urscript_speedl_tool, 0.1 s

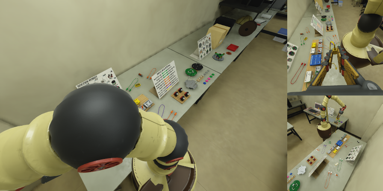R -222 534 123, 63 59 51, 63 -1 -78, 15. Base. Camera 1083, 0 79 61, 100 0 0

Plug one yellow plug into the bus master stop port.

speedl(in_tool([-0.020, 0.005, -0.020, 0.00, 0.00, 0.00]), a=5)
rq_move(255)
set_base([0.005, -0.064, 0.02])
